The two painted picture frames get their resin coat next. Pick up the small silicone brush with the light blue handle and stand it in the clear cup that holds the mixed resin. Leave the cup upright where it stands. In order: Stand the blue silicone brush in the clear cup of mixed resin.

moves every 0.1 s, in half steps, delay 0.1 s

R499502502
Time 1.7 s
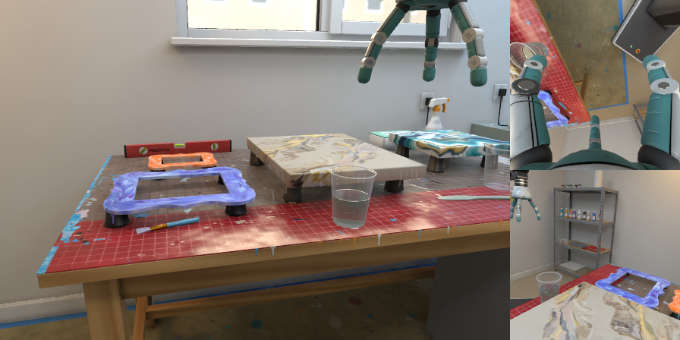C515 R562499388500600500448500415142t500418647i571541647m429541647e561437364

R488502514500512500500t500504500i497498500m503498500
R471502534503532499500t500507500i494497500m506497500
R451504553506556500500t500510500i492495500m508495500
R432502568507574503500t500510500i491495500m509495500
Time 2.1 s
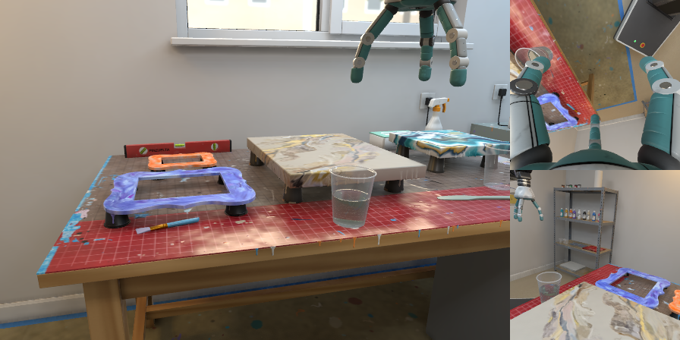C515 R557499394501600502430502429132t500426647i564537647m436537647e556437369

R420502576507582505500t500508500i491495500m509495500
R415502578507586505500t500506500i491495500m509495500
R413502573508586507500t500505500i491495500m509495500
R411502568507584509500t500506500i491495500m509495500
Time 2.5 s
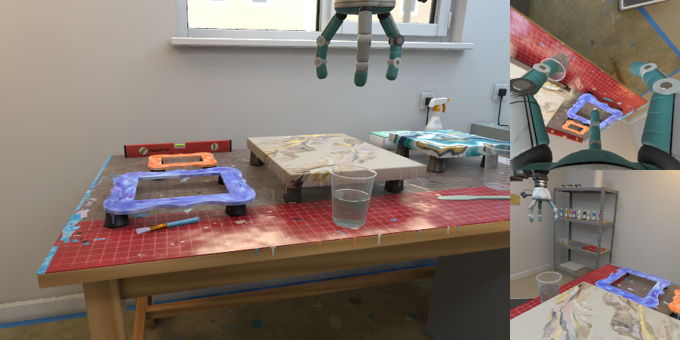C515 R539498410500600508402502483109t500436647i553531647m447531647e542437381

R408502562506582511500t500507500i491495500m509495500
R405502561506580511500t500508500i491494500m509494500
R402502556506580513500t500508500i490494500m510494500
R402502551505578515500t500508500i490494500m510494500
